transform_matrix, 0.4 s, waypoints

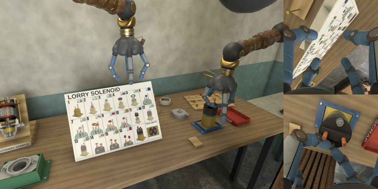R 379 -28 140, 5 10 -99, -46 -88 -11, 7, tips 0 -13 163, 133 0 167, 0 14 162, -134 0 167. L 504 384 319, 0 0 -100, -17 -99 0, 83, tips 0 51 179, 52 0 179, 0 -51 178, -52 0 179. Base. Camera -191 553 569, 86 -28 -43, -32 -95 -3
right matrix: 0.889 -0.456 0.045 0.379 -0.458 -0.884 0.099 -0.028 -0.005 -0.108 -0.994 0.140; gripper: 0.007; thumb: 0.000 -0.013 0.163; index: 0.133 0.000 0.167; middle: 0.000 0.014 0.162; ring: -0.134 0.000 0.167
left matrix: 0.986 -0.167 0.000 0.504 -0.167 -0.986 0.001 0.384 0.000 -0.001 -1.000 0.319; gripper: 0.083; thumb: 0.000 0.051 0.179; index: 0.052 0.000 0.179; middle: 0.000 -0.051 0.178; ring: -0.052 0.000 0.179
base: 0.000 0.000 0.000

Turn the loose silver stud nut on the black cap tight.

right matrix: 0.973 -0.230 0.017 0.378 -0.230 -0.972 0.055 -0.028 0.004 -0.057 -0.998 0.139; gripper: 0.012; thumb: 0.000 -0.016 0.163; index: 0.138 0.000 0.164; middle: 0.000 0.017 0.162; ring: -0.140 0.000 0.162
left matrix: 0.986 -0.165 0.002 0.505 -0.165 -0.986 0.003 0.384 0.002 -0.003 -1.000 0.319; gripper: 0.084; index: 0.051 0.000 0.179
